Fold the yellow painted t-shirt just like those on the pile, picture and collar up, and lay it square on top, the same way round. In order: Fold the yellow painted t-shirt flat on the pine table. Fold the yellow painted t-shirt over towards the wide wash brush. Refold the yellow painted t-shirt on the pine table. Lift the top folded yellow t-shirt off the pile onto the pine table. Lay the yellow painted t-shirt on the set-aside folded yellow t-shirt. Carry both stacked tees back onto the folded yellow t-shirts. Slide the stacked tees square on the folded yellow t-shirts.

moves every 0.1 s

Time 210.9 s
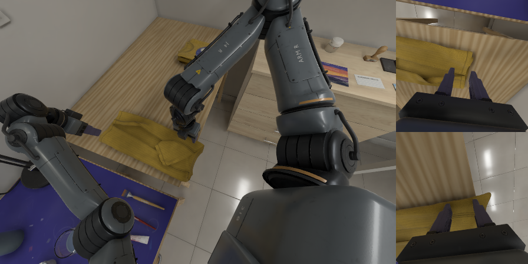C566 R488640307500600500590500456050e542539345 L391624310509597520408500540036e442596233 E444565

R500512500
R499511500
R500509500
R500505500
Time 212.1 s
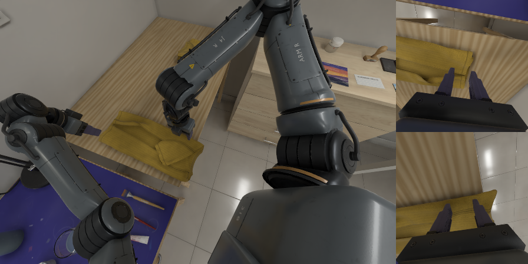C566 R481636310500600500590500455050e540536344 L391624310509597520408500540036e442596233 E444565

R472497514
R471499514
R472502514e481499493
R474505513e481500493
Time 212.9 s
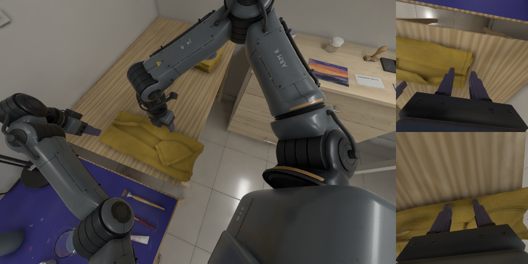C566 R462639320500600500590500456050e526538340 L391624310509597520408500540036e442596233 E444565

R498520501
R500514500
R501503499
R501492499
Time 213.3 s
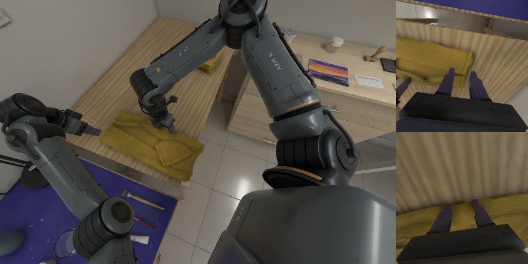C566 R461644321500600500590500456050e524541340 L391624310509597520408500540036e442596232 E444565

R500482500
R496480502
R492484504e498489495
R485488507
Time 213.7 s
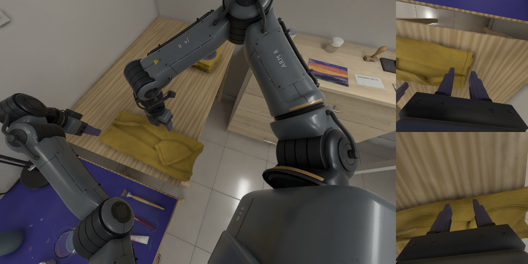C566 R459637322500600500590500456050e525537339 L391624310509597520408500540036e442596233 E444565

R479490510
R475494511
R472497513
R471500514
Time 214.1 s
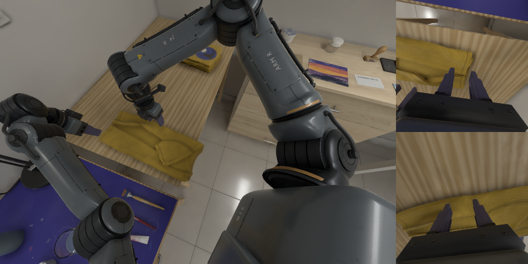C566 R450634326500600500590500456050e517537335 L391624310509597520408500540036e442596233 E444565

R471502513
R474505512
R477508511
R484511508
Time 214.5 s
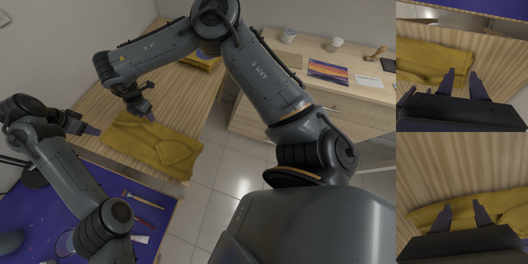C566 R437636332500600499590499456050e507541330 L391624310509597520408500540036e442596233 E444565

R490513505e490514497
R495519502
R499522501
R500514500
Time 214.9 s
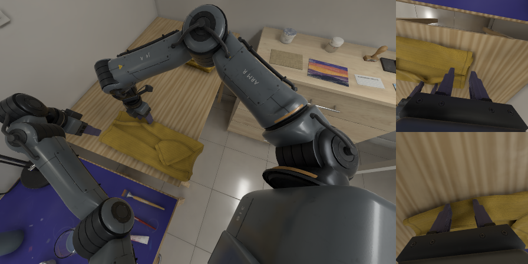C566 R434644334500600500590500456050e504547330 L391624310509597520408500540036e442596233 E444565

R500505500
hold
hold
R500491500
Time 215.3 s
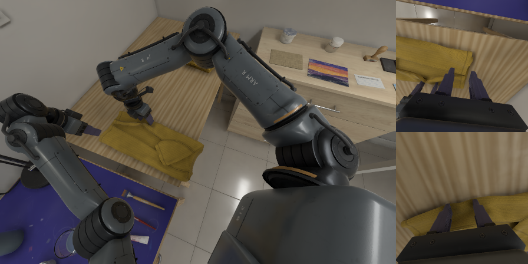C566 R434644334500600500590500456050e504548330 L391624310509597520408500540036e442596233 E444565

R500481501
R496479502500500501500
R492483502498499502500
R486487503497499503500
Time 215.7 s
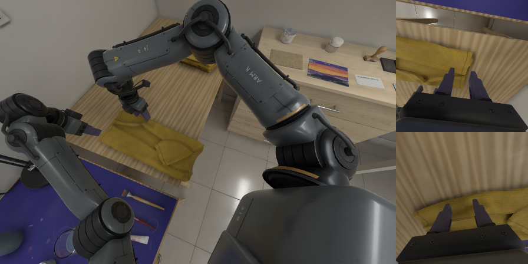C566 R432636335498600498590501456050e505544329 L391624310509597520408500540036e442596233 E444565

R481491504496498504500
R477494504496498504500
R476496505496498505500
R477500505495498505500
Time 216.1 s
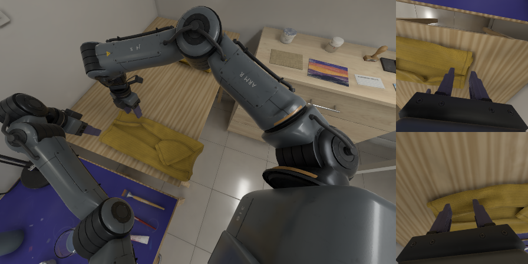C566 R422633337491599491591505459050e500546326 L391624310509597520408500540036e442596233 E444565

R480504505496498504500
R485508504497498503500
R490513502498499503500
R495519501
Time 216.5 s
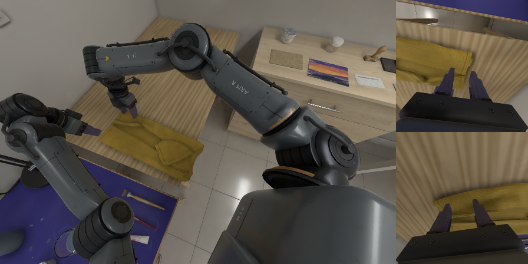C566 R416638338487598487592507461050e496551323 L391624310509597520408500540036e442596233 E444565

R499522501
R499515497
R497504494
R496500492
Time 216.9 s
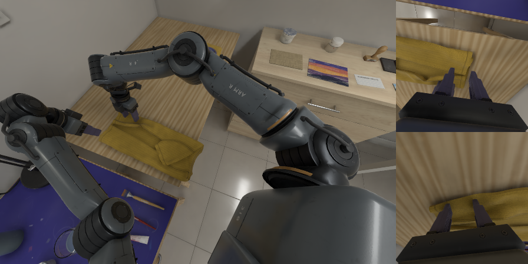C566 R415643337487598487592507460050e495555323 L391624310509597520408500540036e442596233 E444565

R496500490
R496501489
R496501489
R495500488
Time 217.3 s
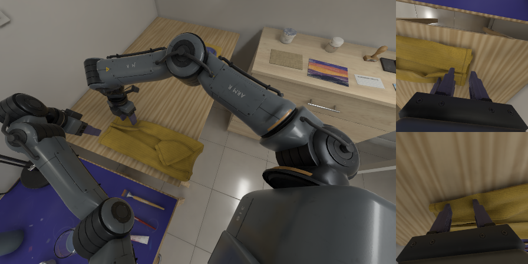C566 R413643332487598487592507460050e494555322 L391624310509597520408500540036e442596233 E444565

R495500488
R495501489
R496501489
R496500489
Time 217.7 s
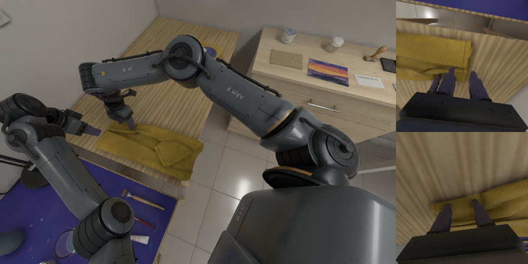C566 R411643327487598487592507460050e492555320 L391624310509597520408500540036e442596233 E444565

R496500490
R496500491
R497500493
R498496497
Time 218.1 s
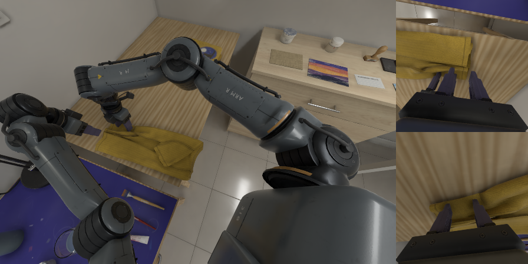C566 R409643324487598487592507460050e491555319 L391624310509597520408500540036e442596233 E444565

R498491500
R498487502
R498486502
R498485502e499490496
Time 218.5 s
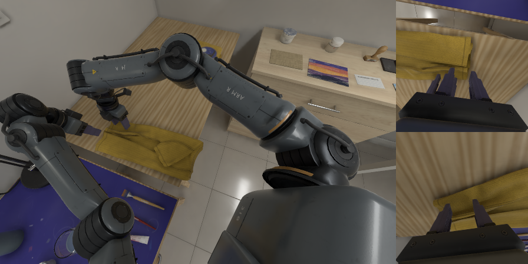C566 R409637324487598487592507460050e491553318 L391624310509597520408500540036e442596233 E444565

R498486502e499491496
R498488502e499493496
R499489502
hold
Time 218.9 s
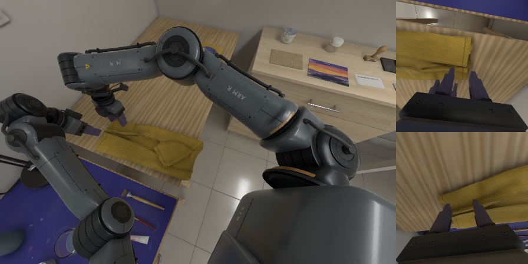C566 R408632325487598487592507460050e490549316 L391624310509597520408500540036e442596233 E444565

hold
R500500500
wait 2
R502500503500501500500 L502500503500501500500 B500500503
R506500507500502500500 L506500508500502500500 B500500507
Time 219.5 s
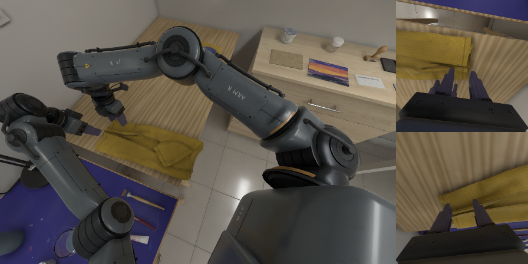C566 R408632326487598487591507460050e491549316 L391624310509597520409500540036e442595233 E444565

R510500511500502500500 L509500512500502500500 B500500512
R513500513500503500500 L511500515500503500500 B500500515
R514500514500504500500 L512500517500504500500 B500500518
R514500514500504500500 L513500517500504500500 B500499518
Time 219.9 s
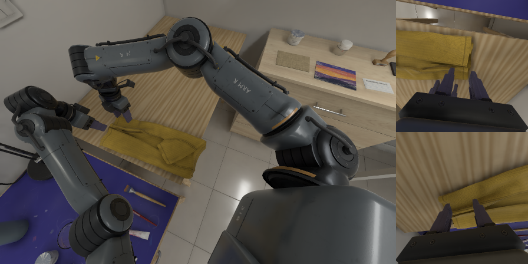C566 R414632331486598488589507456050e496548322 L396624317510597520411500545036e443590235 E444565

R514500513500503500500 L511499515500503500500 B500499517
R513500512500502500500 L510499513500502500500e498484502 B500500514
R509500508500502500500 L508500509500502500500e496485502 B500500511
R503500503 L504500504e497491500 B500500506
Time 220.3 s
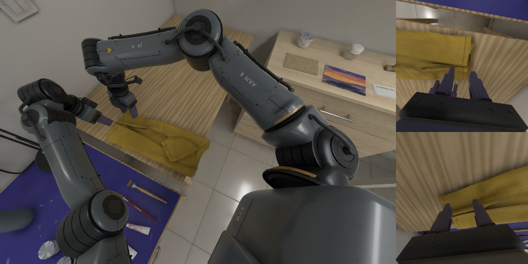C566 R419632336485598489587507452050e501547327 L401624322511598519412500548036e443584237 E444565

R501500501
hold
hold
hold
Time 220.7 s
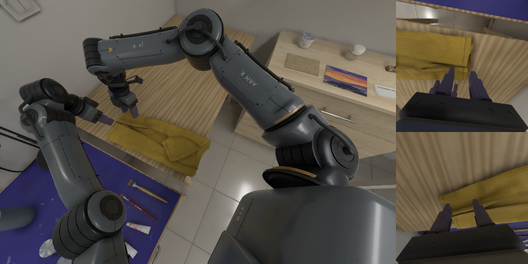C566 R419632336486598489587507452050e502547328 L401624322511598519413500548036e442583237 E444565

hold
R497500501499499500486 L499501496500499500500
R494500502499497500500 L498503493499497500500
R492501503499496500500 L497504490499497501500
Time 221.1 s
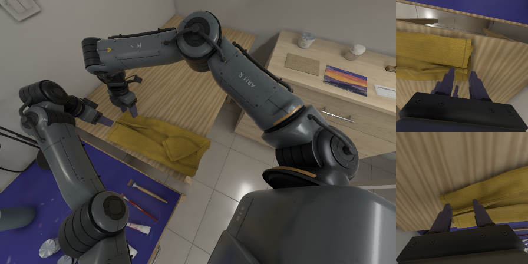C566 R418632337486598487588507454050e500548326 L401625321511598519412501547036e443586236 E444565

R491501503499497500500 L497504489499497501500
R491502503498496500500 L497505489498496500500
R491502504498496500500 L497505489498495501500
R490502504498496500500 L497506489499495501500
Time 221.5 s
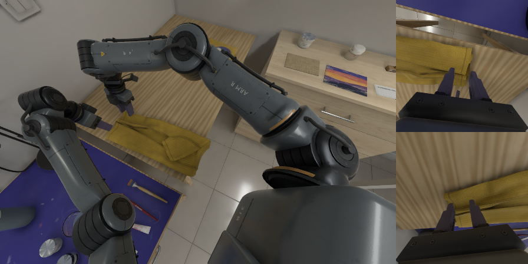C566 R414633339487598484591506459036e494551321 L399627316508598517409500541036e444593235 E444565

R491502502499495500500 L498507490499496500500
R493503502499496501500 L498508491498497500500
R494504502499497501500 L498508492499497501500
R495505502 L499509495
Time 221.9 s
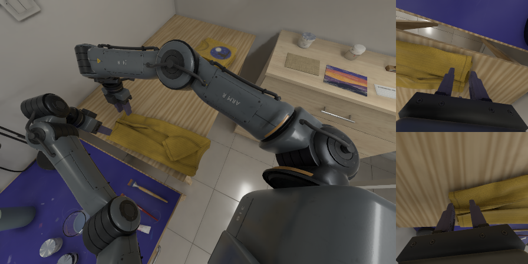C566 R411634340487597481593505464036e489555315 L398630312506598516407500536036e445599233 E444565

R496505501 L499511496
R497506501 L499512497
R498506501 L499511498
R499506501 L500510500
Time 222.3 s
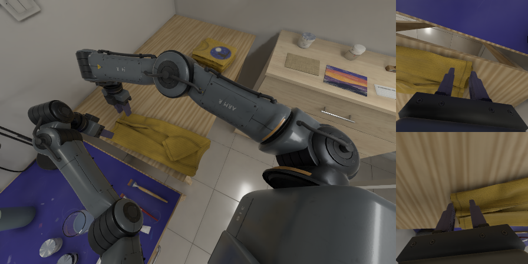C566 R410637340487597481593505465036e487558313 L398635311506598516407500536036e446602232 E444565

R499506501 L501510500
R499505500 L501509500
R500504499 L500508500
R500503500
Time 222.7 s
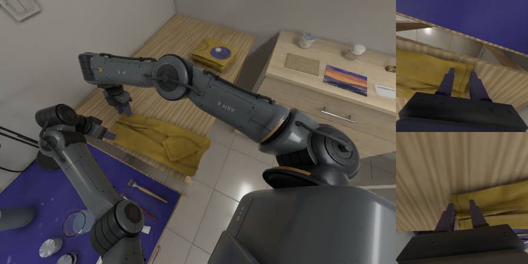C566 R409639340487597481593506465036e486560313 L398639311506598516407500536036e446604231 E444565

L500501500
hold
hold
R500502500 L500503500
R500504500 L500505500
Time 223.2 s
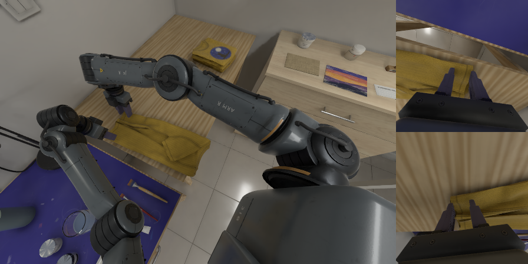C566 R409640340487597481593506465036e486560313 L398640311506598516407500536036e446604231 E444565

R500506500 L500506499
R500507501 L500506499
R500507501 L500507500
R500506500 L500506500
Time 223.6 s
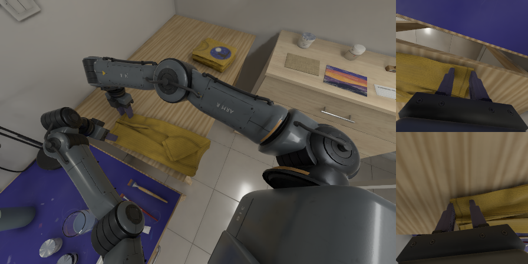C566 R409642341487597481593506465036e486562313 L398642311506598516407500536036e446605230 E444565

L500503500
hold
hold
hold
R500501500 L500501500
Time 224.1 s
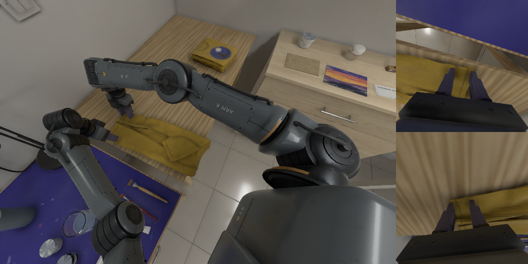C566 R409643341487597481593506465036e486563313 L398643311506598516407500536036e446605230 E444565

R500502500 L500502500
R500503499 L501503500
hold
R500502499
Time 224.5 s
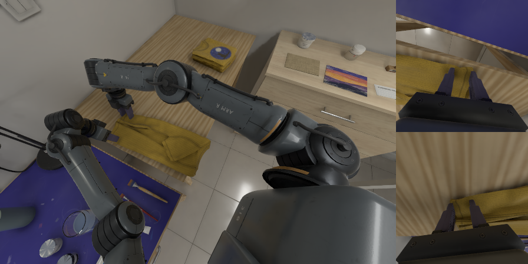C566 R409644341487597481593506465036e486563313 L398644311506598516407500536036e446606230 E444565

L500502500
R500503499
R500503499500500500494 L500502500500500500494
R501503499 L501502499
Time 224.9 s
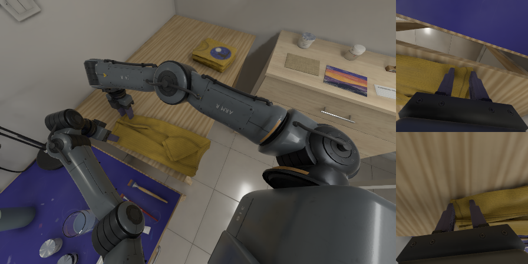C566 R409644340487597481593505465036e486563312 L398644311506598516407500536036e446605230 E444565

R502503498500500500494 L503502499500500500494
R503504498 L504503499
R504504498499500500494 L504503498500500500494
R504503497 L504503498
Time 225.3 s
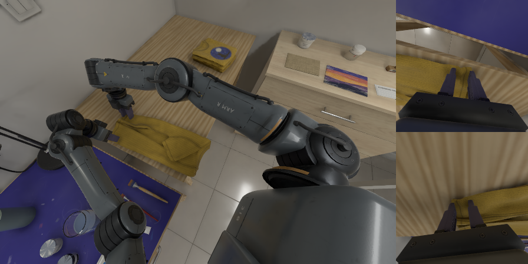C566 R410644340487597481593505464030e487562314 L399645311506598517407499536030e447607230 E444565

R505504497500500500494 L505504498499500499494
R505504497 L505504498
R505504498 L505504498500500499494
R504504498500500500494 L505504498500500500494
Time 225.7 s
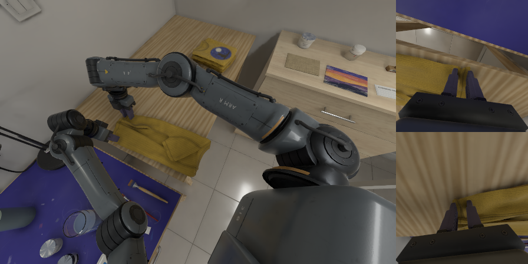C566 R411644340487597481593506464024e488561316 L400645310506598516407500536022e448607230 E444565

R504504498 L505505498500500500494
R504504498500500500494 L505505498500500499494
R505504497 L505505498500500499494
R504504498499500500496 L505505498500500500496
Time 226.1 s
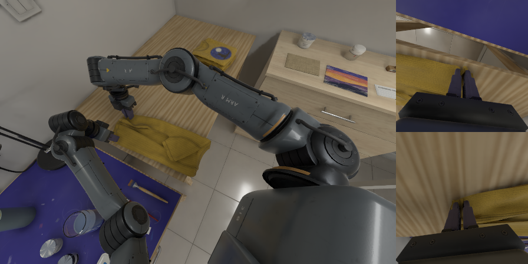C566 R412644339487597482593506464012e490560317 L401645310506598517407500536010e449609229 E444565

L505505498499500499497
R502504498500500500497 L504505498499500499497
hold
L502505498500500499497
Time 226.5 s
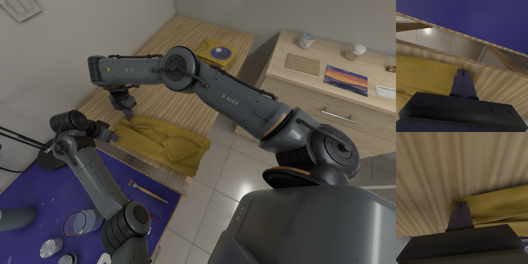C566 R412644339487597481593506464003e490560318 L401645310506598516407500536003e449609229 E444565

hold
R502504498499500499497
L502504498500500500504
R503505498
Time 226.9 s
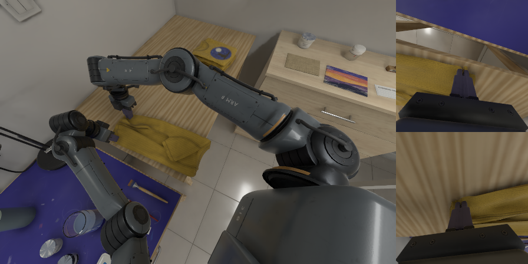C566 R412644339487597481593505464003e490560317 L401645310506598517407500536003e449609229 E444565

R503505498500500500504
hold
hold
hold
